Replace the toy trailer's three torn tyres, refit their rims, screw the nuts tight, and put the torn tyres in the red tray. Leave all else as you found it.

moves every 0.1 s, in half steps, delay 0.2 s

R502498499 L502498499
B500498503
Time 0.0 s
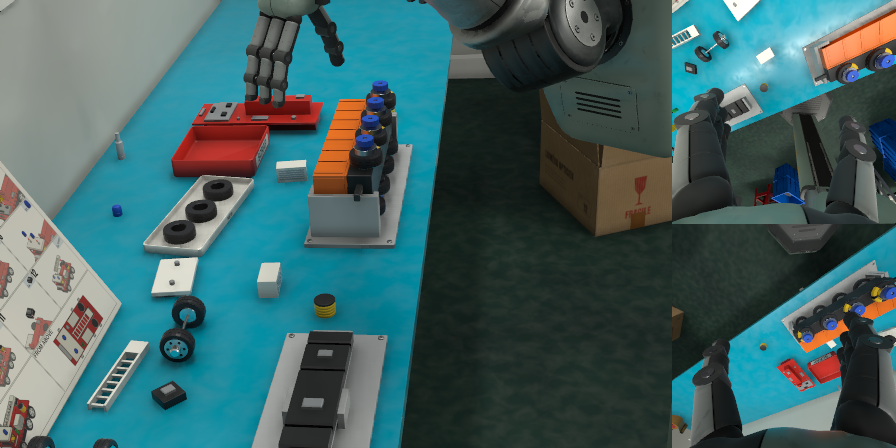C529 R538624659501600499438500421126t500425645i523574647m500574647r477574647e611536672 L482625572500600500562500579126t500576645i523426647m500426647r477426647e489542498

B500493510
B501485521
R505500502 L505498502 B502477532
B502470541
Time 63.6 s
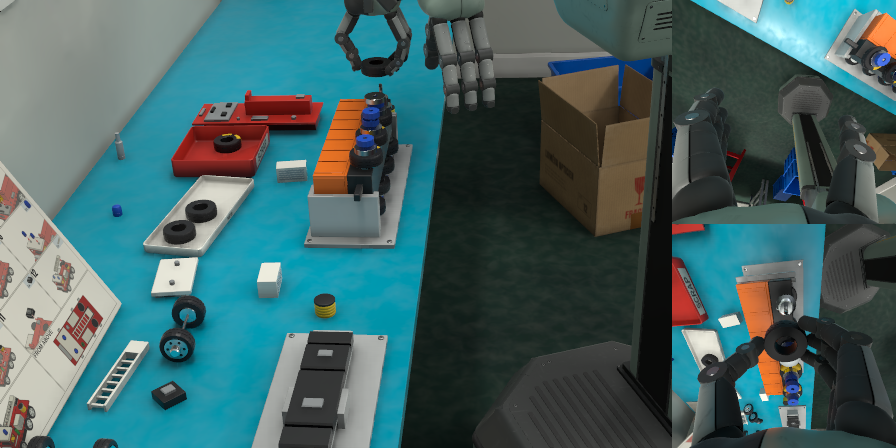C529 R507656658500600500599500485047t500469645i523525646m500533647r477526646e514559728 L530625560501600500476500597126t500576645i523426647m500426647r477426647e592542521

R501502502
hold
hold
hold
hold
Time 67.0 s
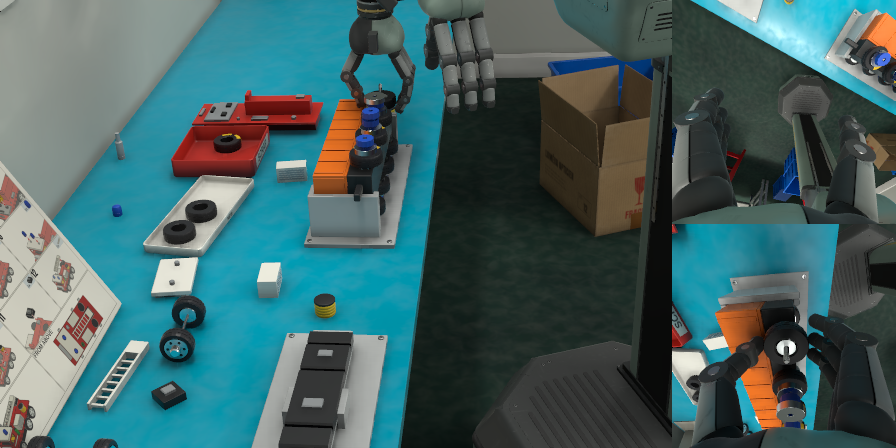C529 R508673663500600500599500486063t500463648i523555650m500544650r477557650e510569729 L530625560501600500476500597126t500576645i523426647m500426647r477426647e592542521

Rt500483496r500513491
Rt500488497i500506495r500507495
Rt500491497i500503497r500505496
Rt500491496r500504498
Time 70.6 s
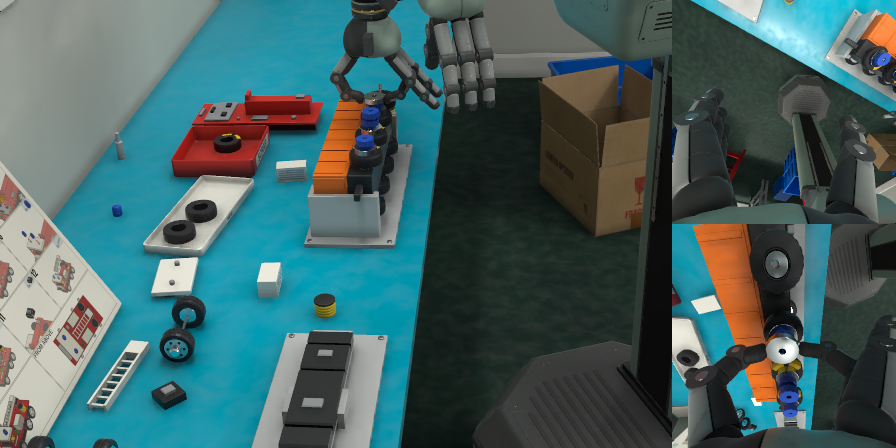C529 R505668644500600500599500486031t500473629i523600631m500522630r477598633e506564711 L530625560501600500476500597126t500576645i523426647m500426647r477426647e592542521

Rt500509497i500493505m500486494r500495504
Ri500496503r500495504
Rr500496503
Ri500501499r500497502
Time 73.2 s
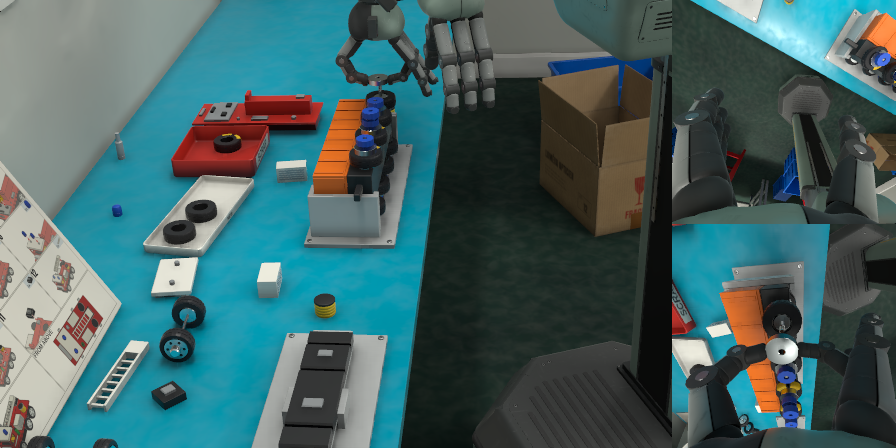C529 R508666660500600500599500486029t500474629i523588641m500520629r477581644e511564727 L530625560501600500476500597126t500576645i523426647m500426647r477426647e592541521

R503512512
R503510505
R503508501
hold
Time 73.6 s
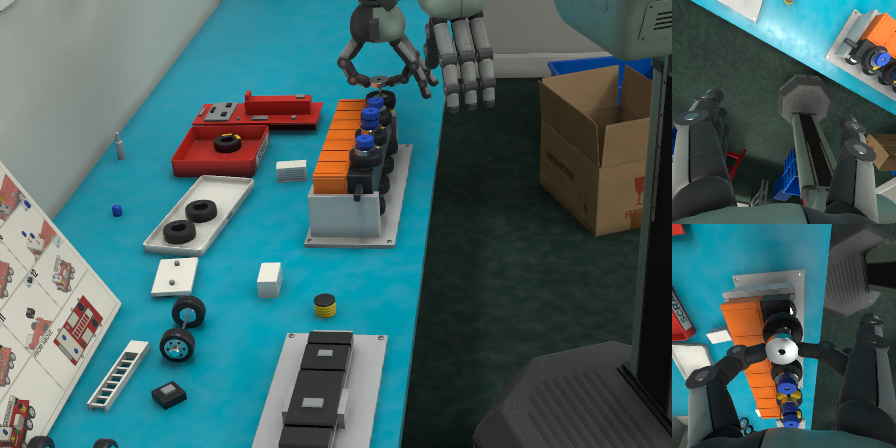C529 R508669663500600500599500486029t500474629i523588641m500520629r477579644e511566729 L530625560501600500476500597126t500576645i523426647m500426647r477426647e592541521

hold
hold
R501506502
R501514502
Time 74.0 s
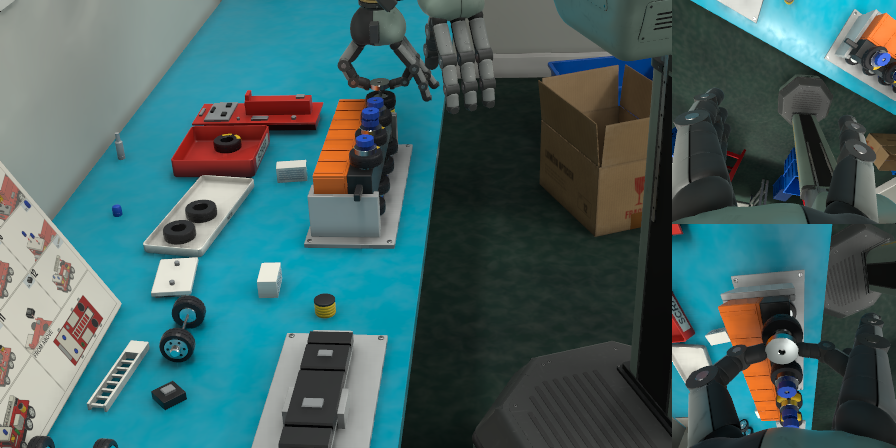C529 R508669663500600500599500486029t500474629i523588641m500520629r477579644e511566729 L530625560501600500476500597126t500576645i523426647m500426647r477426647e592541521

R501516502
R502512499
R502508499
hold
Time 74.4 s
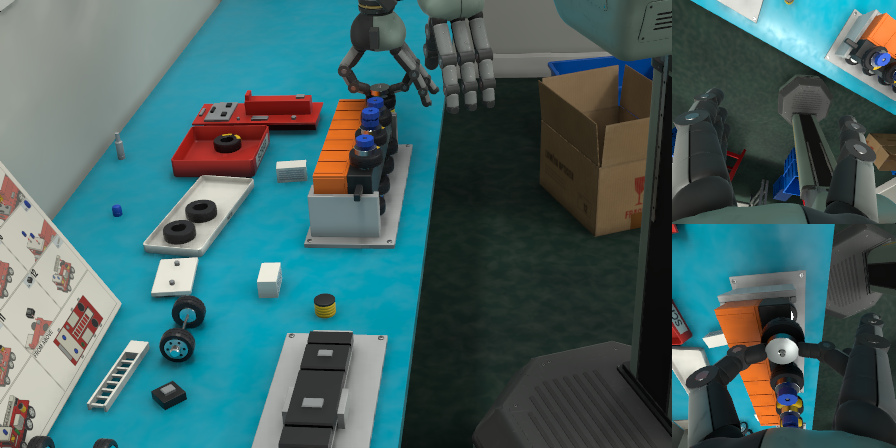C529 R508673663500600500599500486029t500474629i523588641m500520630r477579644e510568729 L530625560501600500476500597126t500576645i523426647m500426647r477426647e592541521

hold
Rt500504499m500492497
Rt500500501m500499500
Rt500499500m500501500
Rt500499500
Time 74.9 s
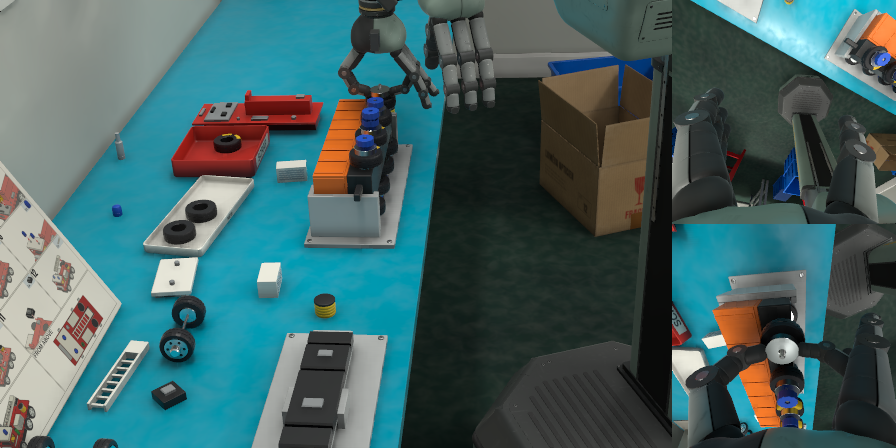C529 R508673663500600500599500486029t500474628i523588641m500521630r477579644e510568729 L530625560501600500476500597126t500576645i523426647m500426647r477426647e592541521

Rt500499500
R503498501t500498500m500501500
R503488501t500494501m500505501r500502499
R503476501t500493501i500507495m500508501r500512494
R503468501t500496500i500509493r500514492
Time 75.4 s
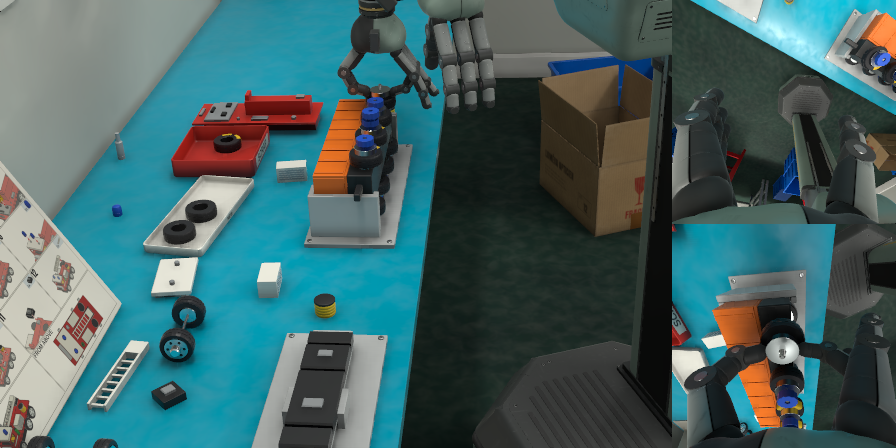C529 R508673663500600500599500486033t500472628i523588641m500523630r477579644e510568729 L530626560501600500476500597126t500576645i523426647m500426647r477426647e592541521

R503464501t500499500i500506495m500503500r500514492
R501470502t500502500i500504497r500513491
R501482502i500505496r500510492e507486501
R500490500i500511491
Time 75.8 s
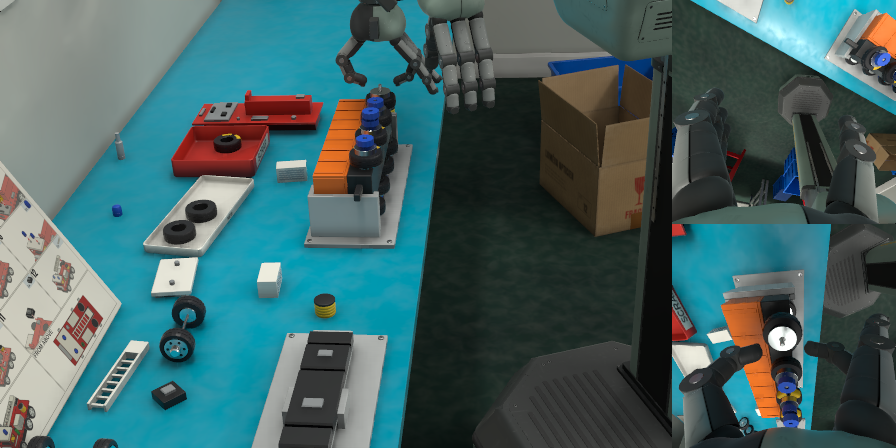C529 R508666663500600500599500486044t500468629i523593637m500529631r477594636e512565731 L530625560501600500476500597126t500576645i523426647m500426647r477426647e592541521

Ri500508493r500503497
Ri500506494r500504496
R503500501r500504496
hold
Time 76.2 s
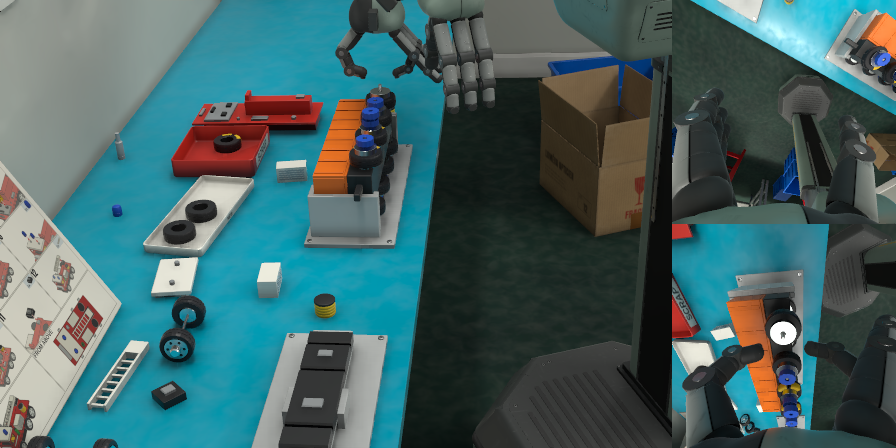C529 R508664663500600500599500486042t500469629i523601631m500529630r477599633e513563730 L530625560501600500476500597126t500576645i523426647m500426647r477426647e592542521

Ri500501499
Rt500498502i500499501m500501502r500503497
Rt500490510i500493507m500511511r500497503
Rt500477516i500482513m500527516r500490507
Rt500465515i500475515m500534514r500483510
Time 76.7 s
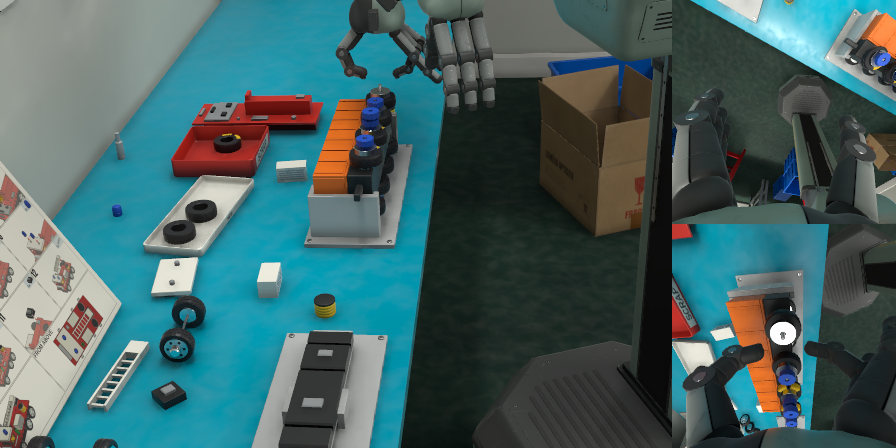C529 R508664663500600500599500486044t500469630i523602629m500530632r477598633e513563730 L530625560501600500476500597126t500576645i523426647m500426647r477426647e592542521

Rt500467508i500477513m500529507r500483510
Rt500477502r500485507
Rt500487498m500510499
hold
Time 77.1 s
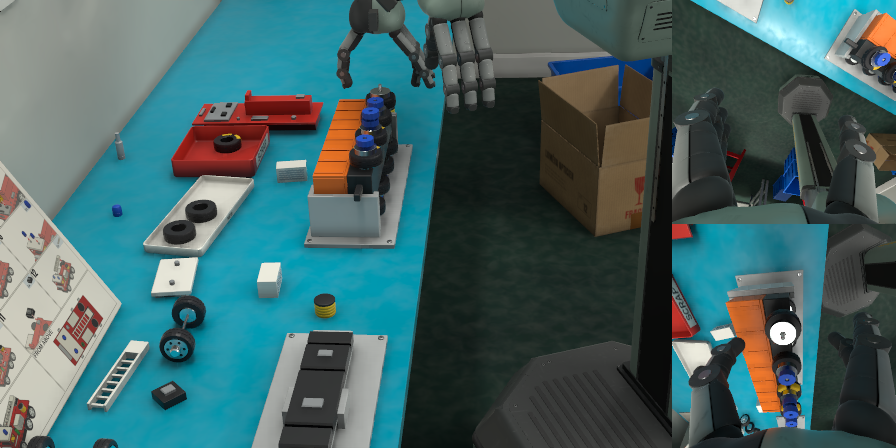C529 R508664663500600500599500486116t500434647i523577646m500567648r477581644e513563730 L530625560501600500476500597126t500576645i523426647m500426647r477426647e592542521

Rt500497499i500499500
R503490501t500502499i500496500m500497499r500496500
R503476501t500506500i500493500m500493500r500493500
R502466495500494500500t500510500i500490500m500490500r500490500
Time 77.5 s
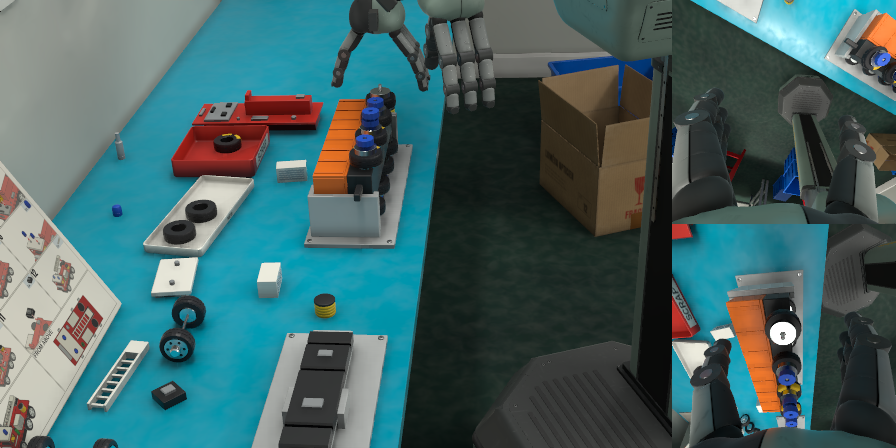C529 R508664663500600500599500486126t500425645i523574647m500573647r477574647e513563731 L530625560501600500476500597126t500576645i523426647m500426647r477426647e592542521

R501462484500484500500t500511500i500490500m500490500r500490500
R498468463501468502500t500509500i500490500m500489500r500490500
R494484441501448502500t500507500i500490500m500489500r500490500
R491496426500434500500t500506500i500490500m500489500r500489500e483484422
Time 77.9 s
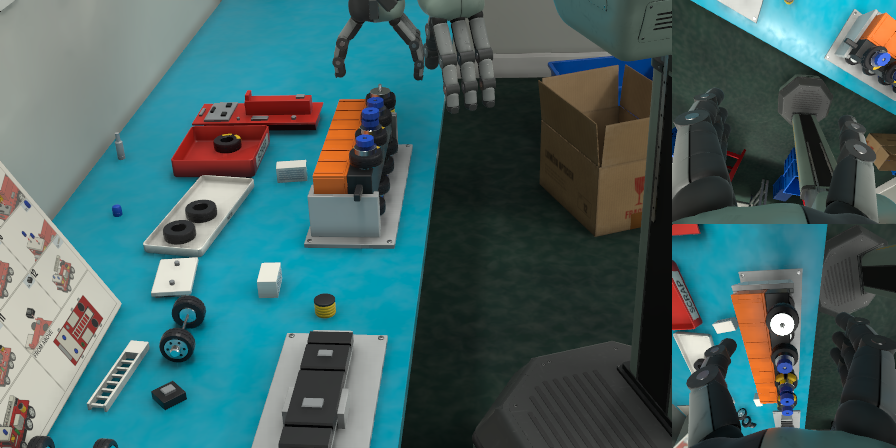C529 R508657660500600500600500494108t500436645i523562647m500561647r477562647e514559728 L530625560501600500476500597126t500576645i523426647m500426647r477426647e592542521

R491500420500428500500t500506500i500490500m500489500r500489500e485484417
R493498419500428500500t500507499i500490499m500489499r500489499e489488417
R493498421500428500500t500507499i500490499m500489499r500489499e493492419
R493498430498436501500t500508500i500489500m500489500r500489500e497492428
